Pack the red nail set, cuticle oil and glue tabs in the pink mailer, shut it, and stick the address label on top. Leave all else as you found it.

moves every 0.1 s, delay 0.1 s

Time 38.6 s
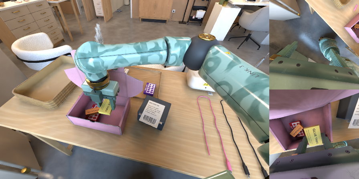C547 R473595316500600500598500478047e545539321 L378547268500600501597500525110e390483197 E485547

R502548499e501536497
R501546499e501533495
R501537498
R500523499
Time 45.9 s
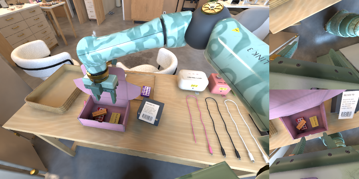C547 R471594324500600500598500478060e542523320 L397583273500600500570500429110e364543211 E485547

B490540465
B489542463
B489544462
B489545461
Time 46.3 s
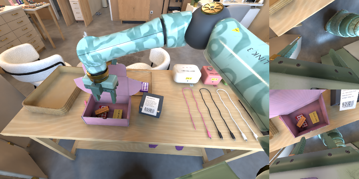C547 R472594324500600500598500478060e542523320 L397583273500600500570500429110e365543211 E485547

B489545460
B488544460
B488543461
B489541464
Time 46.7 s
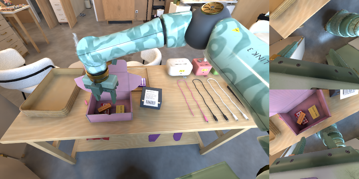C547 R472594324500600500598500478060e542523320 L397583273500600500570500429110e365543211 E485547

B490540466
B491536468
B492533471
B492529475
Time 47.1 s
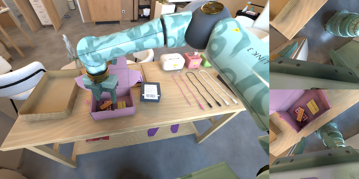C547 R472594324500600501598500478060e542523320 L397583273500600500570500429110e365543211 E485547

R501499500 B493524479
B495519483
B496514488
B498508493
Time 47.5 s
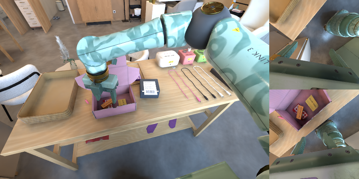C547 R472594324500600501598500478060e542523321 L397583273500600500570500429110e365543211 E485547

hold
hold
hold
hold
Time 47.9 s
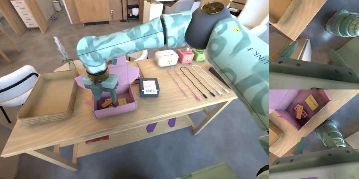C547 R472594324500600500598500478060e542523320 L397583273500600500570500429110e365543211 E485547

hold
hold
hold
R513502511503489503497 L507503524503504496489
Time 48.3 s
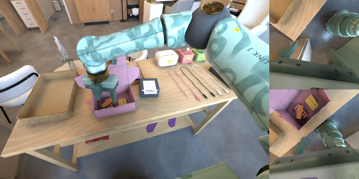C547 R472594324500600500598500478060e542523320 L397583273500600500570500429110e365543211 E485547

R526505522506478506493 L513508547505508491479
R532507527506474508500 L518510558505510489500
R532506526506474508497 L518509558506510489489
R531506524507474507500 L517508556507509489500
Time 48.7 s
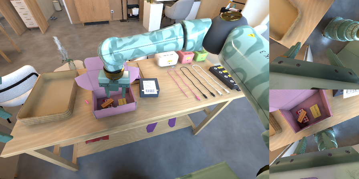C547 R482596333490599507599510509050e556528323 L402586293513599505561496421078e366551224 E485547

R530505523507474507496 L516508555507509490490
R530505524507474507500 L516508556507509490500
R531506525507474507497 L517508557507510489489e526525542
R530506524507474507500 L517508556507510489500e530522542
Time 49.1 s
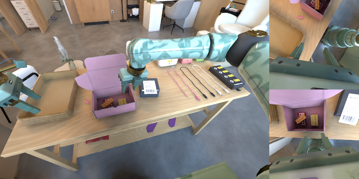C547 R495598343475596510586517548043e577537322 L409589317530595511549494413057e373561243 E485547

R529505524507474508497 L517509555507509489490e534516543
R527503525507474508500 L516508555508509490500
R523503525507475507496 L516507554508509490489
R517502523507477506500 L515506549506508491500
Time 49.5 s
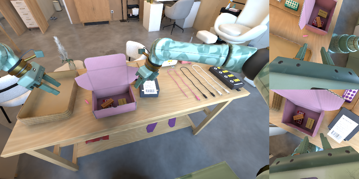C547 R508601355461592508559519578036e592546317 L416593341547587514534496406036e388568263 E485547

R511500520506480506500 L513505542505506492500
R509498520505481505500 L510504534505505494500
R507497523506479506500 L506502519504503497500
R504495528507476507500
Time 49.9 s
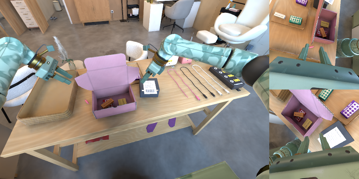C547 R513600364452587501530515594036e594550315 L421595358558580514525499403036e404561279 E485547

R500494531508474507500
R497492531508475507500
R495493526506480505500 L500500500500500500500
R494494521505485504500
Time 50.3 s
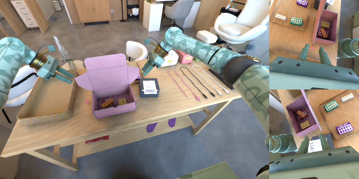C547 R513598377444582491493507600036e583553319 L421595359558580515525500403036e405560280 E485547

R494493519504486503500
R495494515504488503500
R496497507
L500499499
